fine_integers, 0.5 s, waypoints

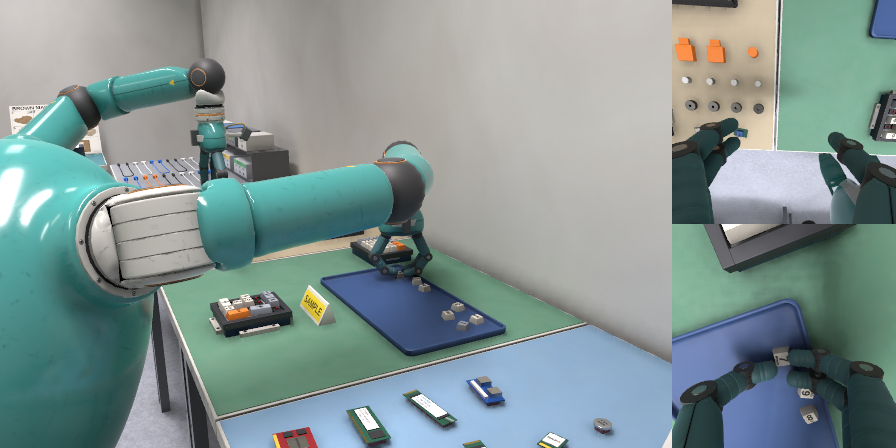R 659 -150 10, -1 0 -100, 77 -64 -1, 9, tips 0 -15 130, 12 12 131, -12 10 131. L 473 186 172, 1 0 -100, -41 -91 0, 97, tips 0 58 145, 12 -57 146, -12 -57 147. Base. Camera -238 -799 417, 71 65 -26, 67 -74 -3
65873,-15012,1011,-28384,-13380,64,863,0,-1497,13008,1151,1186,13139,-1152,966,13052,47300,18589,17153,30698,-6586,92,9749,0,5760,14524,1151,-5737,14627,-1151,-5662,14679,0,0,0

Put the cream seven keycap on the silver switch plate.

65080,-14824,3789,-28324,-13508,84,0,0,-1297,12808,1152,754,12910,-1152,637,12941,47315,18582,17144,30698,-6587,90,9783,0,5841,14603,1151,-5744,14619,-1152,-5741,14703,8,-4,-1
